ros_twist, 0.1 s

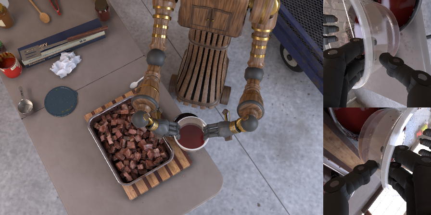R 693 -38 1027, -11 66 -74, -25 70 66, 0, tips 0 -8 143, 23 14 146, 0 7 146, -23 11 146. L 656 114 1027, 18 -70 -69, -21 65 -73, 2, tips 0 12 144, 23 -10 147, 0 -8 146, -23 -14 146. Camera 1275 69 2868, -35 -10 -93, -25 97 -1

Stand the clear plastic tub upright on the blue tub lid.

right_twist: {linear: {x: 0.000, y: 0.000, z: 0.000}, angular: {x: 0.00, y: 0.00, z: 0.00}}
right_gripper: {position: 0.000}
right_thumb: {thumb_x: 0.000, thumb_y: 0.000, thumb_z: 0.000}
right_index: {index_x: 0.000, index_y: 0.000, index_z: 0.000}
right_middle: {middle_x: 0.000, middle_y: 0.000, middle_z: 0.000}
right_ring: {ring_x: 0.000, ring_y: 0.000, ring_z: 0.000}
left_twist: {linear: {x: 0.000, y: 0.000, z: 0.000}, angular: {x: 0.00, y: 0.00, z: 0.00}}
left_gripper: {position: 0.008}
left_thumb: {thumb_x: 0.000, thumb_y: 0.017, thumb_z: -0.002}
left_index: {index_x: 0.000, index_y: -0.018, index_z: -0.002}
left_middle: {middle_x: 0.000, middle_y: -0.017, middle_z: -0.002}
left_ring: {ring_x: 0.000, ring_y: -0.018, ring_z: -0.002}
